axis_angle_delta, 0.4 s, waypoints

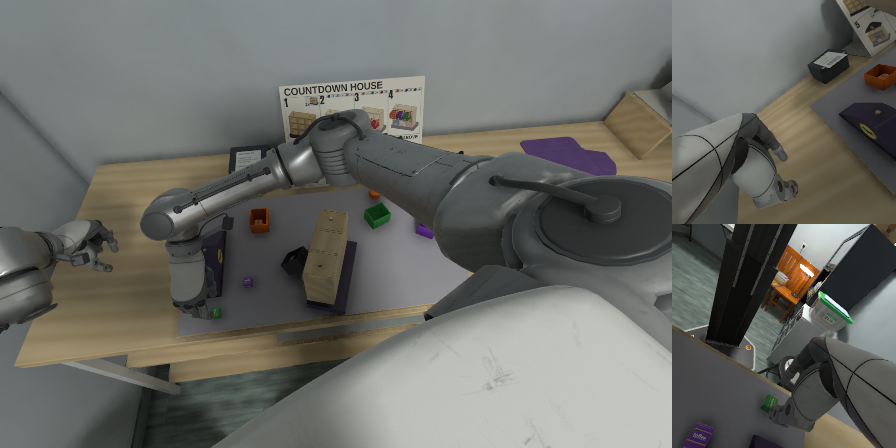R 482 56 79, -1 0 -100, -86 51 0, 20, tips 14 26 135, 16 76 135, 7 47 80, -11 44 71. L 673 198 142, 0 0 -100, -91 42 0, 18, tips 15 -27 134, 16 -75 135, 7 -47 80, -11 -43 71. Base. Head -33 55. Camera 117 -37 757, 47 -32 -82, -55 -84 0

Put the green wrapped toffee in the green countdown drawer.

right position: -0.2 1.0 -0.2; rotation: 0.10 -0.33 0.94 1.2; thumb: 0.0 0.0 0.0; index: 0.0 0.0 0.0; middle: -0.1 0.0 0.0; ring: 0.0 -0.1 0.0
left position: 0.0 -0.1 0.0; rotation: 0.99 0.09 -0.12 0.1; thumb: 0.0 0.0 0.0; index: 0.0 0.0 0.0; middle: 0.0 0.0 -0.1; ring: 0.0 0.0 -0.1
base: 0.0 0.0 0.0
